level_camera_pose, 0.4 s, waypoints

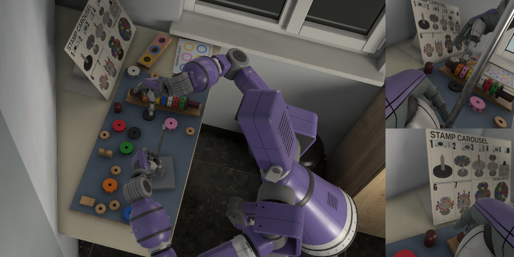R -23 1375 966, -29 94 -18, -53 0 85, 72, tips 15 -12 123, 15 106 124, 6 44 74, -10 40 66. L 42 1413 754, 61 65 46, 61 -1 -79, 0, tips 18 -35 106, 19 -55 108, 6 -45 63, -10 -43 56. Base. Camera 1539, 10 84 53, 99 -12 0
R494844492471594482447500585072t500500500i500500500m500500500r500500500 L510853438561565546561499421000t500500500i500500500m500500500r500500500 B500500500

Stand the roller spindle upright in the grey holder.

R494844492471594482447500585071 L512854439563562547560500420001t501495498i501506497 B499501500
